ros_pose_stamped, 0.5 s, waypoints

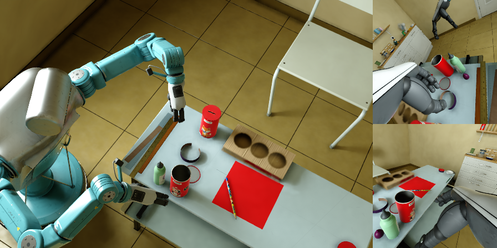R 650 -1 183, -11 50 -86, 99 16 -4, 96, tips 15 -12 123, 21 106 124, 4 106 125. L 561 303 205, -1 0 -100, -75 66 1, 29, tips 15 -24 125, 21 -68 126, 4 -69 125. Camera 1012 -573 1669, -22 49 -84, 86 51 7
right_pose: {position: {x: 0.6497, y: -0.0007, z: 0.1833}, orientation: {x: -0.627, y: -0.732, z: -0.158, w: 0.213}}
right_gripper: {position: 0.0960}
right_thumb: {thumb_x: 0.0150, thumb_y: -0.0120, thumb_z: 0.1231}
right_index: {index_x: 0.0212, index_y: 0.1056, index_z: 0.1243}
right_middle: {middle_x: 0.0041, middle_y: 0.1063, middle_z: 0.1253}
left_pose: {position: {x: 0.5612, y: 0.3028, z: 0.2048}, orientation: {x: 0.415, y: -0.910, z: -0.002, w: 0.003}}
left_gripper: {position: 0.0292}
left_thumb: {thumb_x: 0.0152, thumb_y: -0.0243, thumb_z: 0.1245}
left_index: {index_x: 0.0210, index_y: -0.0681, index_z: 0.1256}
left_middle: {middle_x: 0.0042, middle_y: -0.0689, middle_z: 0.1254}

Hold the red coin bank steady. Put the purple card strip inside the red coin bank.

right_pose: {position: {x: 0.6893, y: 0.0201, z: 0.1568}, orientation: {x: -0.566, y: -0.722, z: -0.235, w: 0.320}}
left_pose: {position: {x: 0.6176, y: 0.2771, z: 0.1631}, orientation: {x: 0.245, y: -0.970, z: -0.001, w: 0.005}}
left_gripper: {position: 0.0193}
left_thumb: {thumb_x: 0.0153, thumb_y: -0.0323, thumb_z: 0.1233}
left_index: {index_x: 0.0210, index_y: -0.0614, index_z: 0.1247}
left_middle: {middle_x: 0.0043, middle_y: -0.0644, middle_z: 0.1247}
